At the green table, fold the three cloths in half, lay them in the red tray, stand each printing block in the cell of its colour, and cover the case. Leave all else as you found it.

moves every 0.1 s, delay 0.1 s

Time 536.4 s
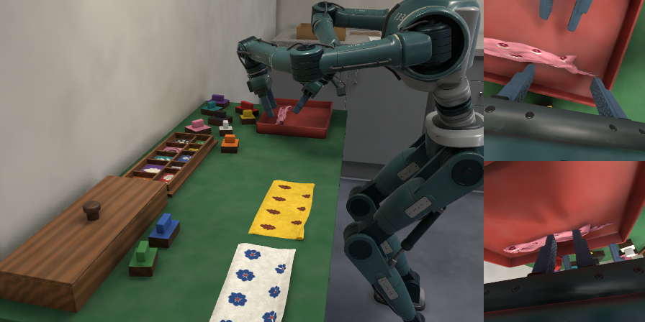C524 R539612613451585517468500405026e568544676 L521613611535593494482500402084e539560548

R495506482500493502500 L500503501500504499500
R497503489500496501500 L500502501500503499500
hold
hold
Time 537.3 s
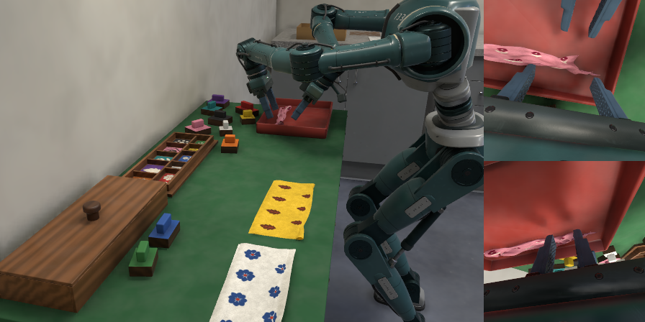C524 R537614607447584514476500403028e567545671 L521614611537593491477500403084e539561551

R492505497498506495500
R491506497498507494497
R492506498498508495500
R493507499499507496500
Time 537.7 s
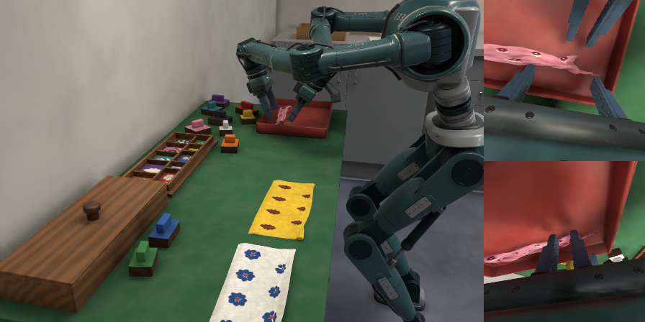C524 R534616606455588516467500406020e566547669 L521614611537593491477500403084e539561551

R494508500499506496500
R494509500499505497500
R495509500499505498500
R496508501499504499503
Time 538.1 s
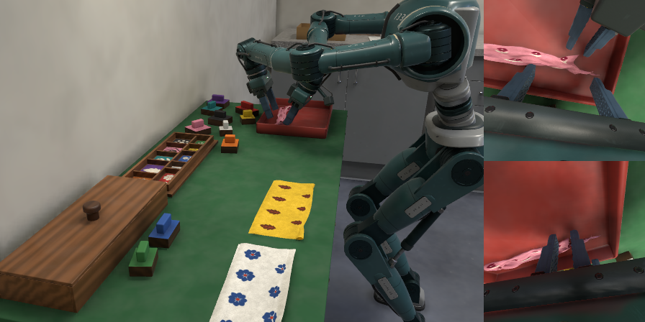C524 R532620606461590518459501409020e566550667 L521614611537593491477500403084e539561551

R498505501
R499502500500500500497
R500501500500500500500
hold
